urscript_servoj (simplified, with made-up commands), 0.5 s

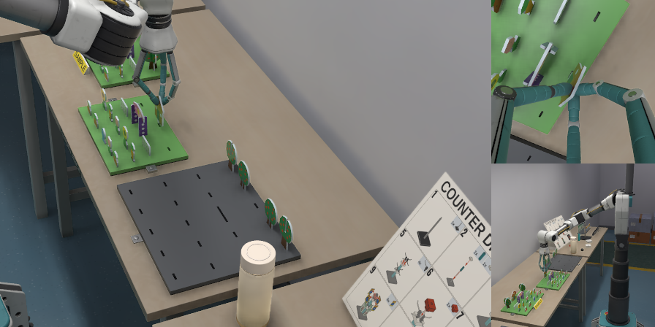R joints 61 11 -88 75 62 -79 73, 591 36 70, 2 0 -100, 99 -11 2, 0, tips 0 -7 198, 4 3 198, -4 3 199. Torso joints 468. Base. Camera -99 -1442 1124, 43 67 -60, 86 -50 5
servoj([1.0626, 0.1881, -1.5339, 1.3094, 1.0779, -1.3820, 1.2693])
rq_move(255)
set_thumb([0.000, -0.007, 0.198])
set_index([0.004, 0.003, 0.198])
set_middle([-0.004, 0.003, 0.199])
set_torso([0.468])
set_base([0.000, 0.000, 0.0000])

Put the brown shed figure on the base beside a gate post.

servoj([1.0482, 0.1765, -1.5396, 1.2772, 1.0689, -1.3617, 1.2558])
rq_move(191)
set_thumb([0.000, 0.019, 0.187])
set_index([-0.028, -0.016, 0.179])
set_middle([0.029, -0.017, 0.179])
